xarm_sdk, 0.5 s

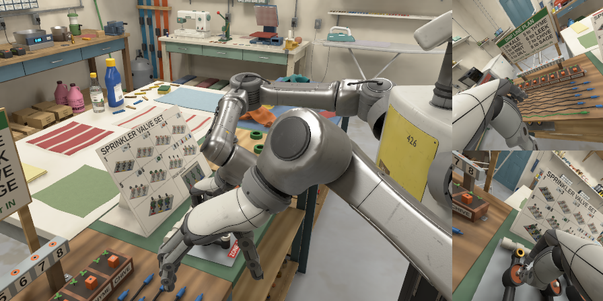R 588 -107 928, 0 0 -100, 78 -63 0, 4, tips 16 37 134, 17 64 136, 7 49 68, -11 47 60. L 560 335 1178, 0 0 -100, -100 0 0, 104, tips 9 10 133, 25 -112 135, 6 -113 135, -11 -113 131. Base. Camera 560 716 1567, -4 -89 -46, -100 4 1
right.set_servo_cartesian([588.3, -107.1, 928.4, -179.9, -0.3, 51.3])
right.set_gripper_position(30)
right.move_thumb(16.2, 36.5, 134.3)
right.move_index(16.9, 63.9, 135.8)
right.move_middle(7.2, 48.8, 68.2)
right.move_ring(-10.9, 46.5, 60.2)
left.set_servo_cartesian([560.0, 334.7, 1178.5, 179.9, 0.0, -90.0])
left.set_gripper_position(850)
left.move_thumb(8.8, 9.9, 133.1)
left.move_index(24.9, -112.5, 134.8)
left.move_middle(6.5, -112.6, 135.3)
left.move_ring(-11.3, -113.2, 131.3)
base.move(0.0, 0.0, 0.0)

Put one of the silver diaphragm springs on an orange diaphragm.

right.set_servo_cartesian([588.0, -105.7, 919.9, -180.4, -0.1, 51.3])
right.set_gripper_position(0)
right.move_thumb(17.0, 49.9, 130.1)
right.move_index(18.9, 50.5, 131.5)
right.move_middle(7.2, 48.9, 68.1)
right.move_ring(-10.9, 46.0, 60.4)
